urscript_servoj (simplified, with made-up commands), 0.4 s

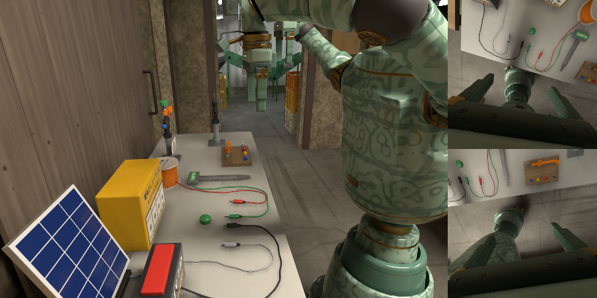R joints 165 59 -108 118 -97 140 -172, 308 -273 433, 0 0 -100, 0 -100 0, 110. L joints 133 18 -99 86 160 -115 105, 472 55 359, 0 0 -100, 0 -100 0, 110. Torso joints 286. Base. Camera 602 711 499, -7 -93 -37, -100 9 -4
right: servoj([2.8772, 1.0376, -1.8883, 2.0584, -1.6842, 2.4431, -3.0091])
right: rq_move(0)
left: servoj([2.3270, 0.3086, -1.7318, 1.5014, 2.7943, -2.0108, 1.8343])
left: rq_move(0)
set_torso([0.286])
set_base([0.000, 0.000, 0.0000])

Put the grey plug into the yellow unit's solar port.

right: servoj([2.8747, 1.0308, -1.8828, 2.0587, -1.6782, 2.4395, -2.9998])
left: servoj([2.3271, 0.3168, -1.7311, 1.5088, 2.7931, -2.0095, 1.8336])
set_base([0.026, -0.082, 0.0015])
